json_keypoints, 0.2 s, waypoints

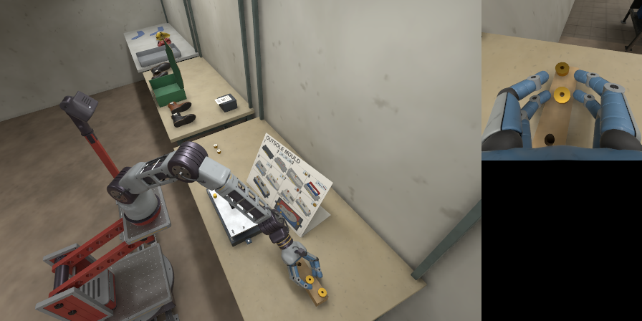R 821 -625 69, 22 -78 -59, -96 -26 -1, 38, tips 18 -27 146, 18 27 147, -18 27 147, -18 -27 147. Base. Camera 539 -878 1035, 22 68 -69, 91 -41 -11
{"arm": {"points": [794.2, -531.9, 139.1, 848.6, -617.7, 68.9, 792.4, -633.1, 68.3], "thumb": [18.4, -27.2, 146.3], "index": [18.4, 27.1, 146.6], "middle": [-18.4, 27.0, 146.6], "ring": [-18.4, -27.1, 146.6]}, "base": [0.0, 0.0, 0.000]}

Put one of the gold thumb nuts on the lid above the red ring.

{"arm": {"points": [793.6, -531.1, 135.2, 848.9, -617.5, 66.3, 792.0, -633.3, 65.8], "thumb": [18.4, -27.7, 146.3], "index": [18.4, 28.7, 146.5], "middle": [-18.4, 27.6, 146.7], "ring": [-18.4, -27.4, 146.6]}, "base": [0.1, 0.5, 0.000]}
